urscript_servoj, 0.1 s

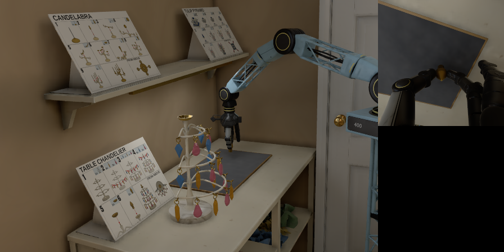R joints 78 66 3 66 -3 48 60, 265 -823 82, 1 0 -100, -69 -72 -1, 21, tips 0 -23 176, 30 95 176, 0 22 178, -30 97 176. Torso joints 652. Base. Camera 1506 1060 788, -45 -85 -26, -88 48 -5
servoj([1.3611, 1.1558, 0.0594, 1.1445, -0.0559, 0.8404, 1.0389])
rq_move(219)
set_thumb([0.000, -0.023, 0.176])
set_index([0.030, 0.095, 0.176])
set_middle([0.000, 0.022, 0.178])
set_ring([-0.030, 0.097, 0.176])
set_torso([0.652])
set_base([0.000, 0.000, 0.0000])

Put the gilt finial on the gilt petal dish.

servoj([1.3889, 1.0683, 0.1327, 1.2833, -0.1306, 0.7857, 0.8523])
rq_move(244)
set_thumb([0.000, -0.012, 0.172])
set_index([0.030, 0.094, 0.177])
set_middle([0.000, 0.005, 0.171])
set_base([0.000, 0.000, 0.0003])
